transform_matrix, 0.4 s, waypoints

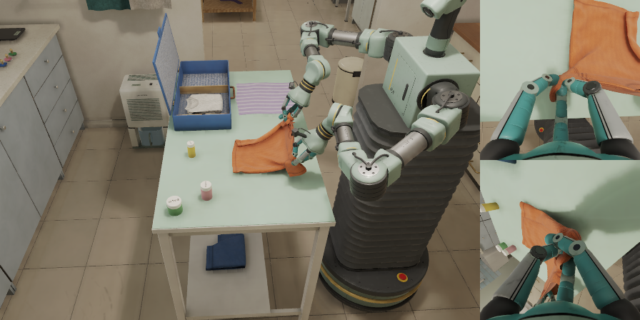R 476 -131 939, 50 13 -86, -84 30 -44, 20, tips 0 10 140, 1 -19 140, 24 7 134. L 469 122 939, 51 -10 -86, 46 -81 37, 0, tips 0 9 147, 8 -4 148, -6 0 148. Base. Camera 714 1149 1855, -3 -75 -66, -100 5 -1
right matrix: -0.197 -0.845 0.498 0.476 -0.945 0.299 0.133 -0.131 -0.261 -0.444 -0.857 0.939; gripper: 0.020; thumb: 0.000 0.010 0.140; index: 0.001 -0.019 0.140; middle: 0.024 0.007 0.134
left matrix: 0.727 0.465 0.506 0.469 0.584 -0.805 -0.100 0.122 0.361 0.368 -0.857 0.939; gripper: 0.000; thumb: 0.000 0.009 0.147; index: 0.008 -0.004 0.148; middle: -0.006 0.000 0.148
base: 0.000 0.000 0.000

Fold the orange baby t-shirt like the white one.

right matrix: -0.192 -0.853 0.485 0.465 -0.949 0.288 0.131 -0.132 -0.252 -0.435 -0.865 0.935; gripper: 0.022; thumb: 0.000 0.015 0.137; index: -0.019 -0.011 0.131; middle: 0.018 -0.010 0.132
left matrix: 0.727 0.478 0.492 0.458 0.589 -0.803 -0.090 0.123 0.352 0.355 -0.866 0.935; gripper: 0.017; thumb: 0.000 -0.010 0.136; index: -0.017 0.010 0.130; middle: 0.018 0.010 0.131
